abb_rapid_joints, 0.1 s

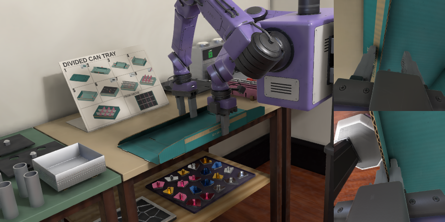R joints 98 -8 69 101 -63 -79 42, 290 124 816, -1 0 -100, 100 -7 -1, 7. L joints 135 -5 19 101 -1 -48 -53, 467 109 845, -10 1 -100, -99 7 10, 51. Torso joints 706. Base. Camera -491 1124 1335, 69 -65 -32, -71 -70 -9
T_ROB_R: MoveAbsJ [98.5,-7.5,69.2,101.3,-62.6,-79.0,42.5], vmax, fine, tool0;
T_ROB_R: g_MoveTo 6.6;
T_ROB_L: MoveAbsJ [134.9,-4.6,19.0,100.7,-1.2,-48.1,-53.3], vmax, fine, tool0;
T_ROB_L: g_MoveTo 51.3;
Set_torso [705.9];
Set_base [0.0,0.0,0.0];

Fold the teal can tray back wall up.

T_ROB_R: MoveAbsJ [98.5,-7.4,68.8,101.0,-63.3,-79.0,42.3], vmax, fine, tool0;
T_ROB_R: g_MoveTo 3.8;
T_ROB_L: MoveAbsJ [135.0,-4.7,18.9,98.2,-1.5,-48.5,-53.3], vmax, fine, tool0;
T_ROB_L: g_MoveTo 50.3;
Set_base [0.1,0.0,0.0];
